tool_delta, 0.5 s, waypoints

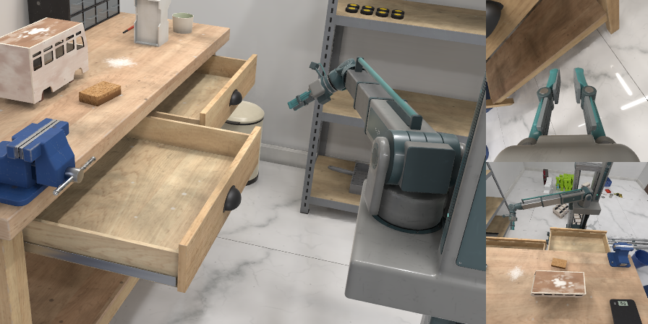R 241 816 2036, -73 65 21, 59 43 68, 19. Base. Camera 1551, 3 46 89, 100 -7 0

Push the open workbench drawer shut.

R599435648479501449481
